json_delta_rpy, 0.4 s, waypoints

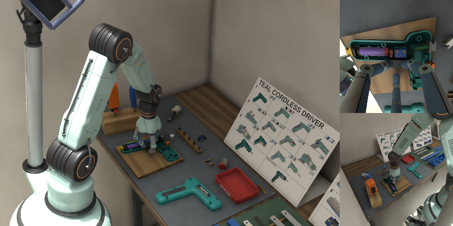R 320 159 37, -2 0 -100, 76 -65 -2, 27, tips 0 -19 147, 16 10 146, -23 13 147. Base. Camera -339 -1124 1263, 41 69 -59, 86 -51 0

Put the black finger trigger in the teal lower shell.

{"arm": {"position": {"x": -0.1, "y": 0.1, "z": -0.1}, "thumb": {"thumb_x": 0.0, "thumb_y": 0.1, "thumb_z": -1.1}, "index": {"index_x": 0.0, "index_y": 0.0, "index_z": 1.0}, "middle": {"middle_x": -0.1, "middle_y": 0.1, "middle_z": -0.1}}, "base": {"forward": -0.1, "left": -0.1, "turn_left": 0.0}}
